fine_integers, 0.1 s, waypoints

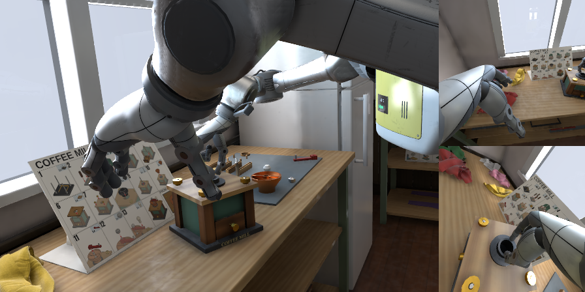R 548 -161 174, -1 4 -100, 99 17 -1, 15, tips 15 30 133, 17 75 134, 7 47 77, -11 44 69. L 582 419 342, -9 -50 -86, -94 33 -10, 104, tips 9 10 133, 25 -112 135, 6 -113 135, -11 -113 131. Base. Camera 514 845 473, 0 -97 -23, -100 2 -8
54843,-16098,17351,-20048,-23749,-281,1483,1526,2959,13259,1739,7451,13438,680,4673,7687,-1062,4356,6855,58235,41873,34220,15347,-22383,5316,10370,877,991,13309,2489,-11245,13485,650,-11258,13531,-1134,-11313,13133,0,0,0

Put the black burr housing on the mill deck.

54045,-18912,19207,-21862,-22120,-300,3372,1258,1456,13415,1585,8690,13594,680,4671,7905,-1062,4354,7123,58238,41873,34213,15356,-22381,5320,10370,877,991,13309,2491,-11245,13485,651,-11258,13531,-1136,-11313,13133,20,9,-5
